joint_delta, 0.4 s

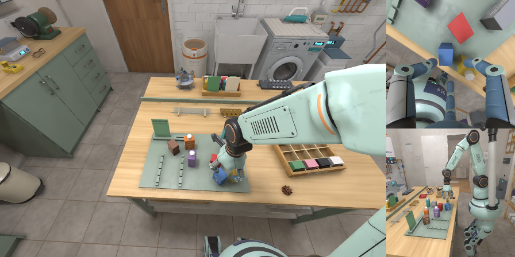R joints -18 4 136 -5 33 102, 293 96 126, 0 -1 -100, 18 -98 1, 59, tips 0 -38 146, 32 19 146, -33 18 146. Torso joints 288. Base. Camera 47 214 683, 62 3 -78, 5 -100 0

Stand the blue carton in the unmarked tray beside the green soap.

R481518501502481533501t500500500i500500500m500500500 B500500500
